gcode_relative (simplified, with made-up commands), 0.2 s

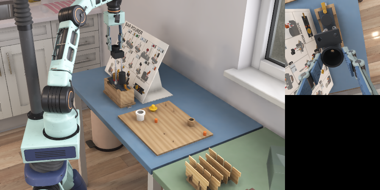R 293 539 291, 0 1 -100, -92 -39 0, 48. Base. Camera 188 -1323 1001, 12 87 -48, 99 -13 1

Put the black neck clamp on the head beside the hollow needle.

G91 G1 X0.2 Y0.5 Z-6.6 A0.0 B0.0 C0.0 S40.2
